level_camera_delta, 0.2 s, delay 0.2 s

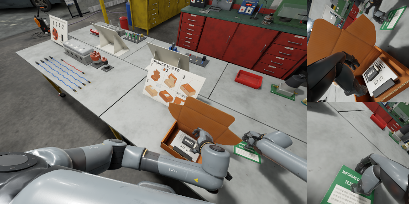R 574 740 259, -12 98 -18, 50 21 84, 40, tips 17 18 123, 26 75 125, 6 75 125, -15 75 121. L 212 589 206, -28 94 20, -58 0 -81, 63, tips 16 -7 124, 27 -86 124, 6 -86 125, -16 -86 121. Base. Camera 765, 0 78 62, 100 0 0

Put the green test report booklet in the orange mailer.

R471499452499501501501t500500500i500500500m500500499r500500500 L500500500500500500501t500500500i500500500m500500500r500500500 B500500500
